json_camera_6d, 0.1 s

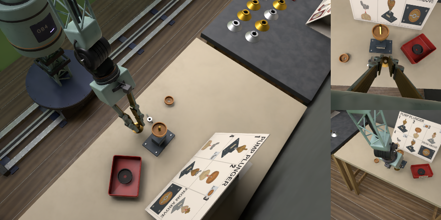R -112 53 1040, 32 69 65, -67 65 -35, 21. Camera 1896, 5 -44 -90
{"arm": {"position": [-0.112, 0.053, 1.040], "rotation": [0.664, 0.325, -0.673, -0.674, 0.651, -0.350], "gripper": 0.021}}

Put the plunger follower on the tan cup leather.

{"arm": {"position": [-0.103, 0.033, 0.994], "rotation": [0.636, 0.358, -0.683, -0.711, 0.615, -0.340], "gripper": 0.000}}
